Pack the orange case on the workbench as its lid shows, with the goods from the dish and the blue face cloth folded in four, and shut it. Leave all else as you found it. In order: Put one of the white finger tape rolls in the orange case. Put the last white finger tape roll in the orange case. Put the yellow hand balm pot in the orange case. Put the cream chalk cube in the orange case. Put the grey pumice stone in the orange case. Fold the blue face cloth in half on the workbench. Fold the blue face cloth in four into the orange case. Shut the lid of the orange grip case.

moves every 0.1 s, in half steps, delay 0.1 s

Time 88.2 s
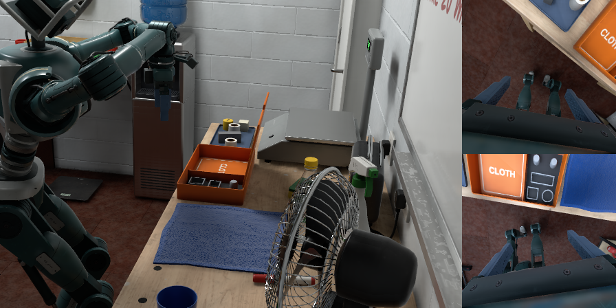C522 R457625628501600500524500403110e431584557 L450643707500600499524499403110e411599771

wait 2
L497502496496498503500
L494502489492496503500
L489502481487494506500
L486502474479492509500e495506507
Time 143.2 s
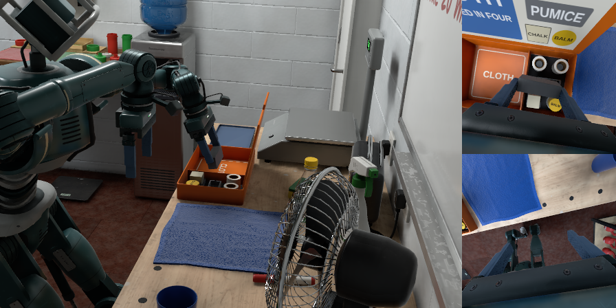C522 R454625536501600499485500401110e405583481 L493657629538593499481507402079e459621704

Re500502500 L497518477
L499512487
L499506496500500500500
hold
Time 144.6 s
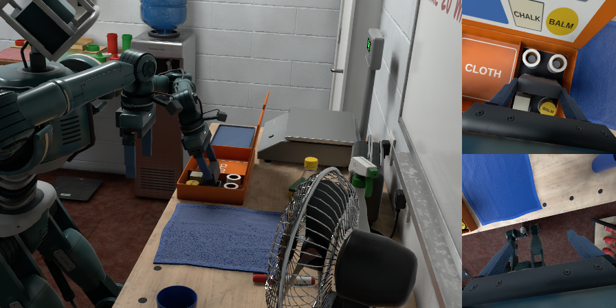C522 R454625536501600499485500401110e405584481 L492668625538592501486507401079e462625699

L497518495
L491512494500498502500
L497512497497498512500
L502518500497500524500
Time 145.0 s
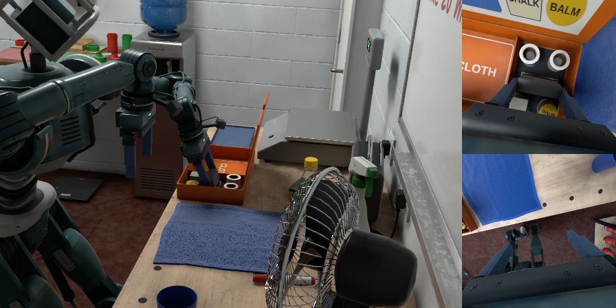C522 R454625536501600499485500401110e405584481 L491673624538592501487506401079e462627699

L506520501496500530500
L506520501496500530500
L504512501496500520500
hold
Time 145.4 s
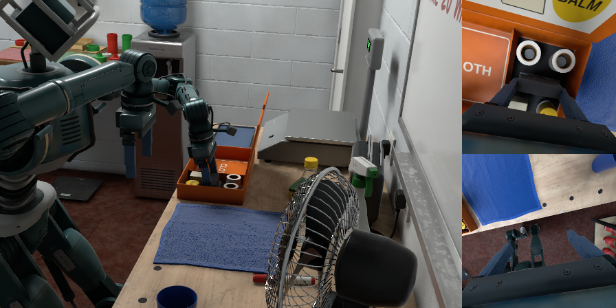C522 R454625536501600499485500401110e405584481 L493676624520598498486501401079e462629698

hold
L500500500500500500500
hold
R508508500500500498460 L500500500500500500510
R525520497500500492460 L500500500500500500504
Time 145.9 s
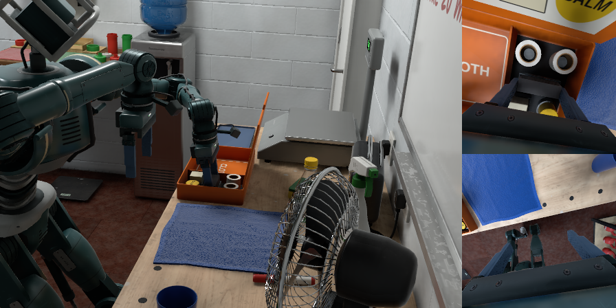C522 R454625536501600499485500401110e405584481 L493677624517598497486499401079e462629698

R546538494497500483460 L500490500
R565552493497498477460 L500468500
R577560492498498473460 L506448491501500496500
R582564491496498472460e520518500 L516442473500500492500
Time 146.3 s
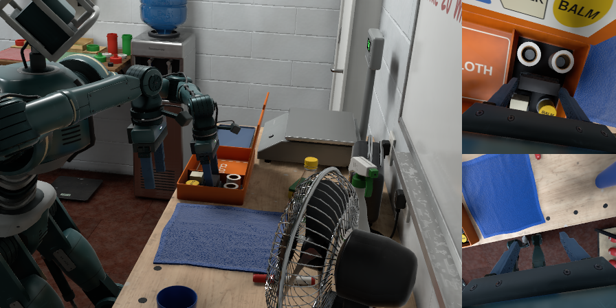C522 R463633535511599498486500401081e407586480 L493674624517598497486499401083e462628698

R584566491496500471460e522516503 L532456447497500483500
R584564491496500471465e524520503 L547484424497498475500
R582562491498498471500e526526504 L554506409497498469460
R582564491498498471500e528528504 L557512404497498467460
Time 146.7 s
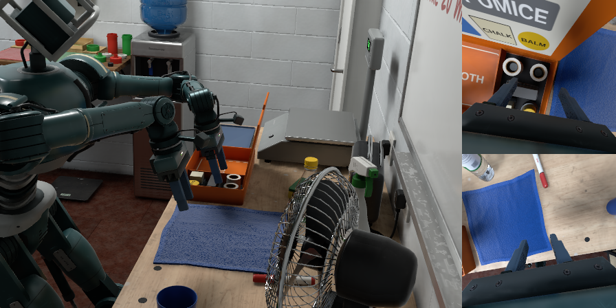C522 R483648533533594495487500401040e412591481 L500666612531595496487500401083e467625689

R579564492498498473500e533528509 L549510416496500471460
R575564492498500479500e538530514 L536508436496500479460
R565556493499500487500e535524516 L525506460497500485464
R548544494 L512502482
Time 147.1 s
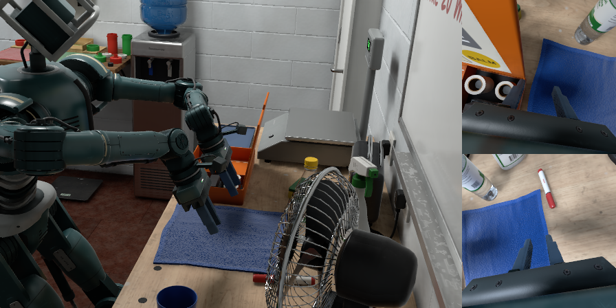C522 R499662532548587494488500401028e419596483 L510668596548588494488500401050e471626674

R527526498
R511510498
R502502498
hold
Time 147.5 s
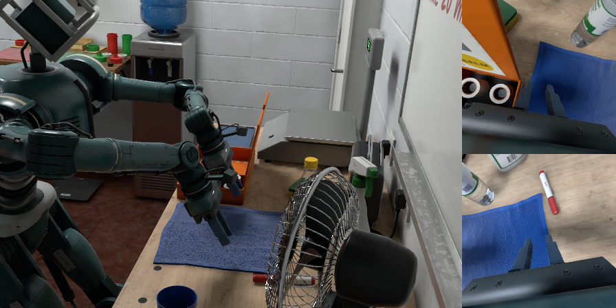C522 R504666531549587494488500401028e423599485 L510668595550587494488500401028e471626672

hold
hold
R498522502 L500522500
R498544502 L500546500e498514502
R496558499 L500560500
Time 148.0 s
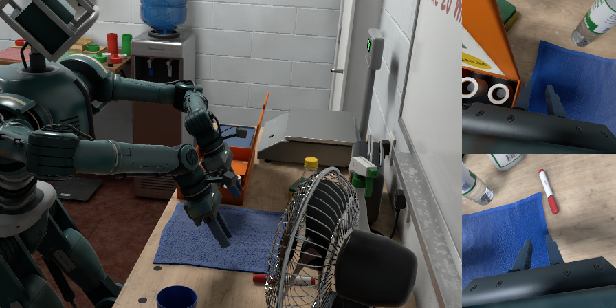C522 R504669531549587494488500401028e424600485 L510671595550587494488500401028e471627672

R498556500 L500556500
R498548502 L500546500
R498536502 L500536500
R500520502 L500518498
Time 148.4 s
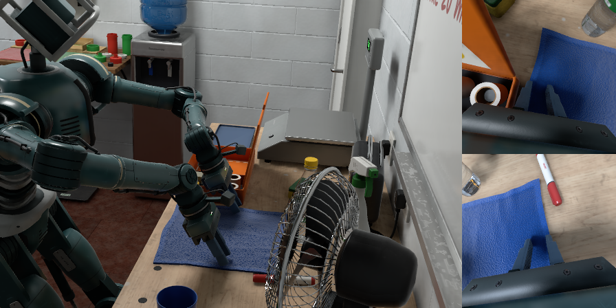C522 R504680531550587494488500401028e426605485 L511681595550587494488500401028e470632672

R500508502500500500490 L498512498500500502490
R501506504 L499512496
R501506504500500502490 L497512493502500502490
R501506504500500502491 L499512494502500502491
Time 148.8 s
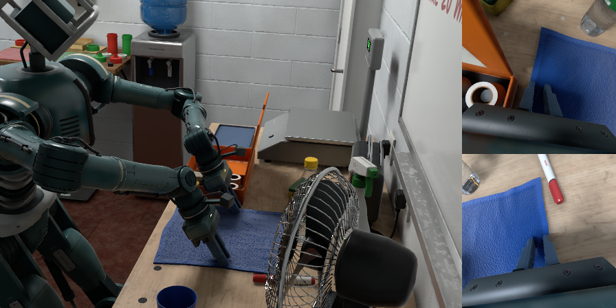C522 R504681532550586494488500401016e426606486 L510682594550586493488499401017e470633672

R501506506500500500492 L499512494502500502491
R501506506500502500495 L499510496502500502495
R501506506 L499510494
R501506504 L500510492500500502500
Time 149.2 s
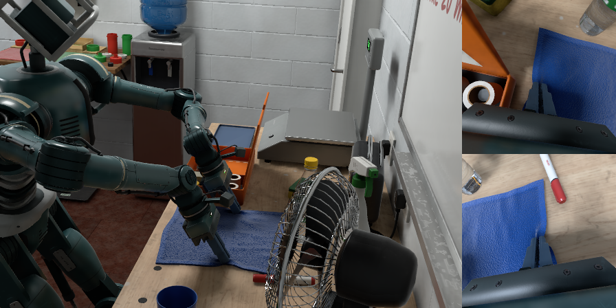C522 R504681533551586494488500401004e427606486 L510682593550586494488500401004e470633671

R499504504
L499510496
R502506502500498502490
hold
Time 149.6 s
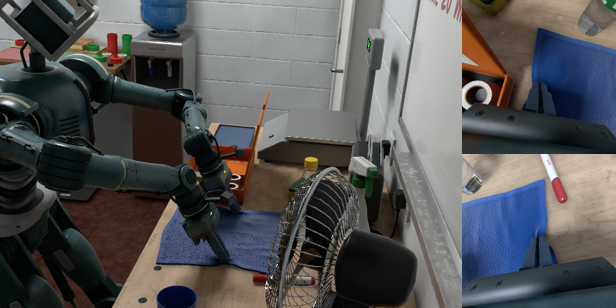C522 R504681534550586493487500401003e428606487 L510682592550586494488500401004e471633670

hold
R498482498 L498486498
R497454495 L498460498
R500426492 L498428498
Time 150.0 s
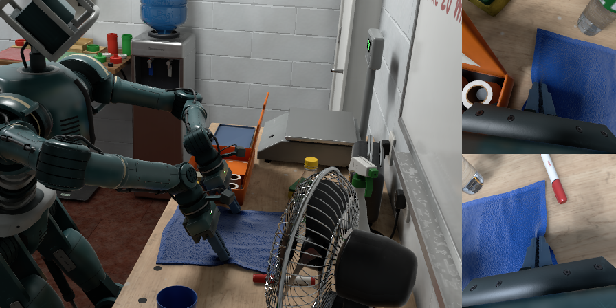C522 R504679534550586494488500401003e427605487 L510680592550587494488500401004e471632670

R498414489e475460493 L497412497e505452497
R499408484e473458492 L502404490e508446490
R505404478500502500500e473462492 L508402483e507446477
R513404470e478470495 L514404474
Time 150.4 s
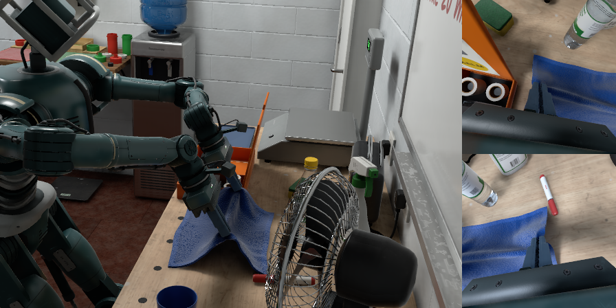C522 R503660531550586494488500401003e422598485 L510661590549587494488500401004e472623669

R521406468e485472501 L523406468500502500500
R544416468e504476511 L544414468
R566430471e525480526 L565426473
R578452478 L581448476
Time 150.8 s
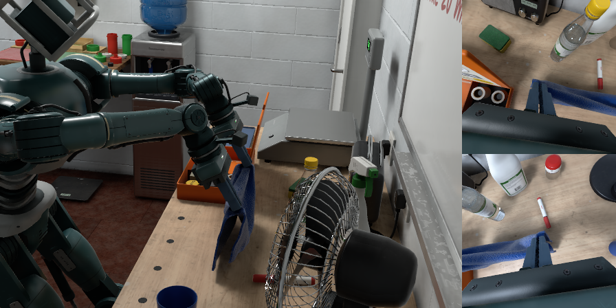C522 R510641524550587494487500401003e419592485 L517642584549587493487500401004e473613660

R571472485 L575472483
R513510497 L517508496
R451542508 L453542508
R415560513500502498500 L417560515
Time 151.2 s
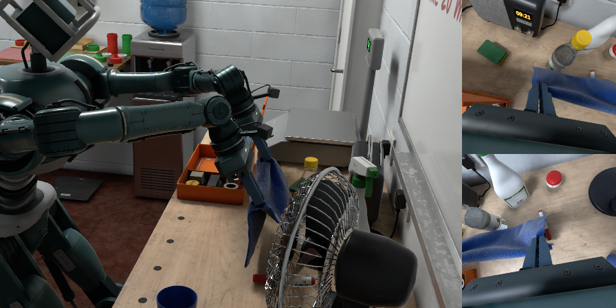C522 R518639522549587493487500401003e426591490 L525639582549587493487500401004e472609652

R411562514 L411564514e503534544
R413564514 L413566514
R413562514 L415566514
R413562514 L414566512
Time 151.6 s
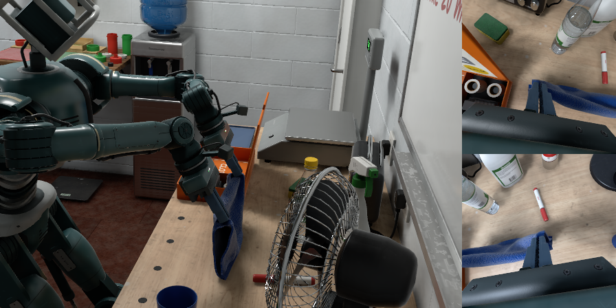C522 R500652525550586493486500401003e416595481 L507652585550586493487500401004e473617662

R414564512e462522477 L414564512
R415564513500500502500 L414564512e497532514
R417560513 L415562513e497530505
R422556512 L422556512e496534501
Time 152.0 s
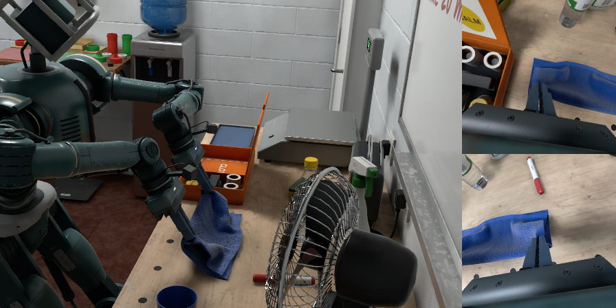C522 R482665528550586493486500401003e407600476 L489666587550586493487500401004e472625665

R430550512 L428552509e495534495
R441542510 L441544508e495528493
R449538508e478538489 L449538508e495524493
R458532505 L458532507
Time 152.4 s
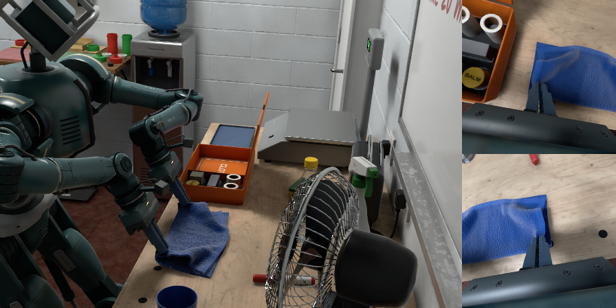C522 R468675530550586493486500401003e402606473 L475676589550587493487500401004e471631665

R465526503500500500525 L464528505500500502524
R478516499 L478518506
R491508494 L494506509
R498504491 L499502512
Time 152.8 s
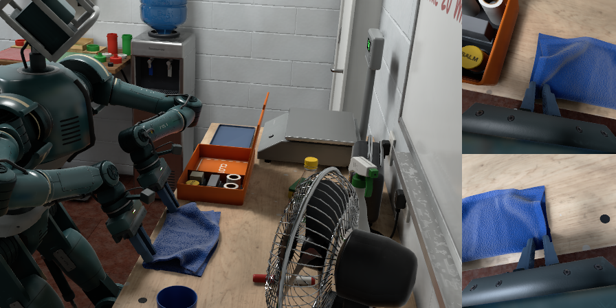C522 R461680530550586493486500401022e398611471 L469681591549587493487499401019e471635664

R500500490 L502500511
R502482492 L505482507
R503462495 L506460499e506472499
R504438493500500502500 L510446482501500506500e512446484
